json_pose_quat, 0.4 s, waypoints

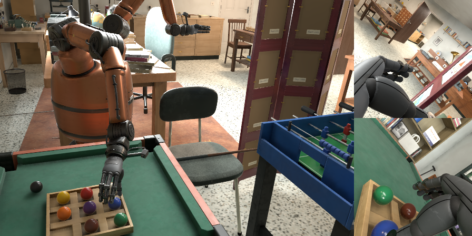R 541 -580 809, 18 -43 -89, 35 -82 46, 81, tips 20 -15 102, 18 89 104, 3 89 106, -11 90 102. L 386 569 1165, 96 26 2, 26 -96 8, 81, tips 13 10 103, 18 -89 104, 3 -89 105, -11 -90 102. Camera 982 -1156 1359, -37 84 -39, 91 42 5
{"right": {"position": [0.541, -0.580, 0.809], "rotation": [0.233, 0.952, 0.194, 0.045], "gripper": 0.081, "thumb": [0.020, -0.015, 0.102], "index": [0.018, 0.089, 0.104], "middle": [0.003, 0.089, 0.106], "ring": [-0.011, 0.090, 0.102]}, "left": {"position": [0.386, 0.569, 1.165], "rotation": [0.065, -0.689, -0.123, -0.712], "gripper": 0.081, "thumb": [0.013, 0.010, 0.103], "index": [0.018, -0.089, 0.104], "middle": [0.003, -0.089, 0.105], "ring": [-0.011, -0.090, 0.102]}}

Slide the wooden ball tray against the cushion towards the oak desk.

{"right": {"position": [0.485, -0.582, 0.831], "rotation": [0.232, 0.952, 0.192, 0.044], "thumb": [0.013, -0.011, 0.103], "ring": [-0.011, 0.091, 0.102]}}
